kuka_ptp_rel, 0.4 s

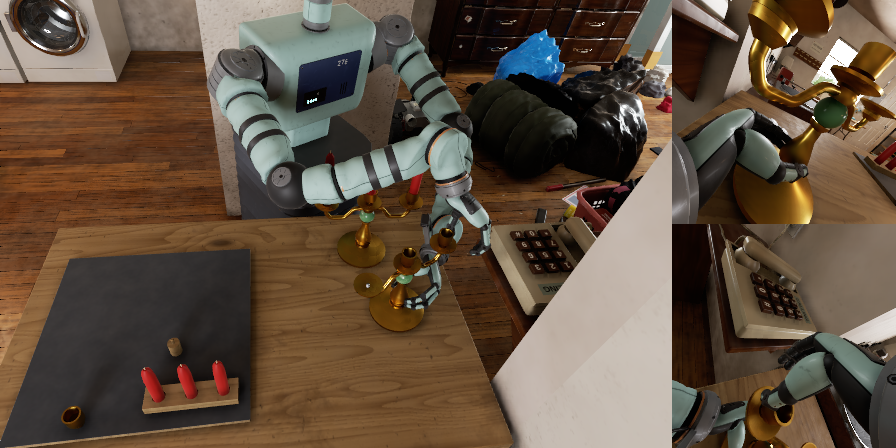R joints 75 26 -39 82 74 -107 78, 610 -39 190, 0 1 -100, 99 15 0, 42, tips 14 12 103, 17 66 106, 4 66 105. L joints 69 17 -78 56 31 12 114, 581 -141 54, -14 -96 -25, -99 15 1, 32, tips 15 -13 105, 18 -57 105, 4 -57 105. Torso joints 257. Base. Camera 884 -623 790, -53 47 -71, 61 79 7

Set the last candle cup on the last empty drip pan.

R: PTP_REL {A1 0.04, A2 -0.04, A3 -0.07, A4 0.15, A5 0.03, A6 -0.17, A7 0.23}
R: GRIP(48.9)
R: SET_thumb({thumb_x 6.8, thumb_y -1.0, thumb_z 1.8})
L: PTP_REL {A1 -0.16, A2 0.20, A3 0.21, A4 0.37, A5 -0.02, A6 -0.16, A7 -0.13}
L: GRIP(16.7)
L: SET_index({index_x 0.9, index_y 1.7, index_z -1.4})
